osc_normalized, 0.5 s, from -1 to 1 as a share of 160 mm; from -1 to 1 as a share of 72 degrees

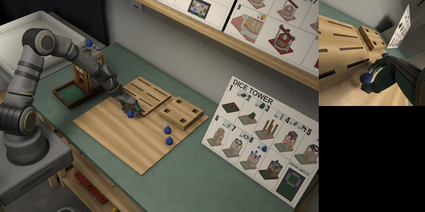R 505 -34 31, 0 0 -100, 43 -90 0, 37, tips 13 13 105, 20 63 105, 5 63 105. Base. Camera -201 -939 1119, 51 53 -68, 71 -70 0

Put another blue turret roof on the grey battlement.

[-0.003, 0.003, -0.019, -0.002, 0.002, 0.000, 0.78, 0.001, 0.056, 0.000, 0.000, -0.052, 0.000, 0.000, -0.053, 0.000, 0.000, 0.000, 0.000]
